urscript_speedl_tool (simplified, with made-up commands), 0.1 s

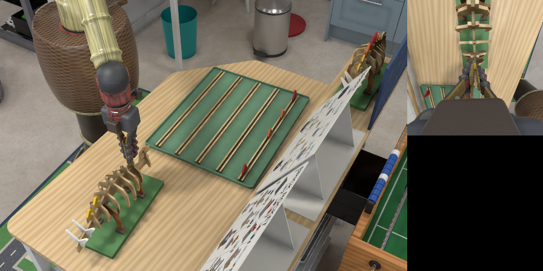R -250 985 919, 0 100 0, -90 0 43, 5. Base. Camera 1171, -2 71 71, 100 3 0

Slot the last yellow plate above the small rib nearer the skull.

speedl(in_tool([0.001, -0.002, 0.025, 0.00, 0.00, 0.00]), a=5)
rq_move(255)
set_base([0.000, 0.000, 0.00])
